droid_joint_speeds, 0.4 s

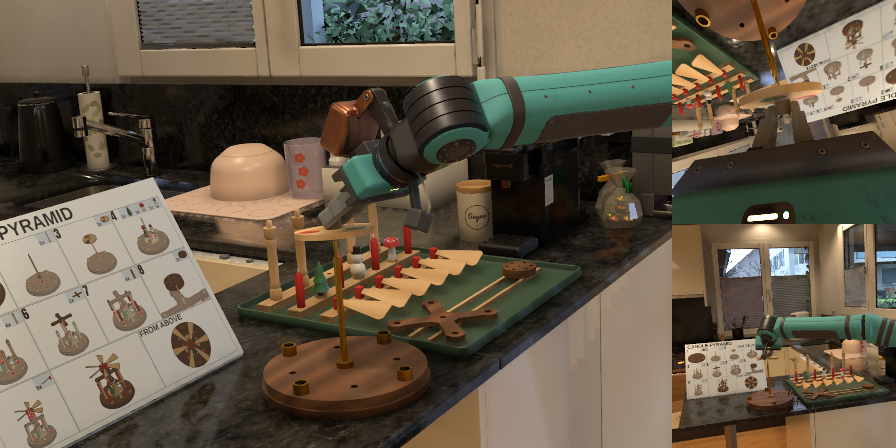R joints -41 -3 92 -48 64 74, 664 319 1150, 77 -22 -60, 33 94 9, 20. Camera 111 1480 1469, 42 -87 -25, -91 -41 -8

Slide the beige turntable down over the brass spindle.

[0.00, 0.00, 0.05, -0.02, -0.03, 0.04, 1.00]
